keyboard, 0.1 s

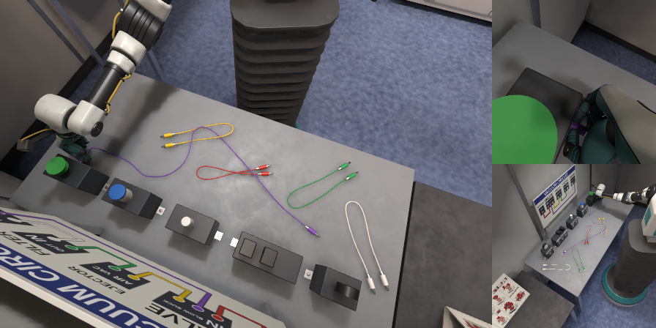R -523 690 267, 21 90 -38, -87 35 35, 0, tips 18 36 105, 18 57 108, 7 45 62, -10 43 56, -22 42 51. Base. Camera 718, 0 94 35, 100 0 0

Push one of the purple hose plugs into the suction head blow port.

> a1 r1 s3 x1
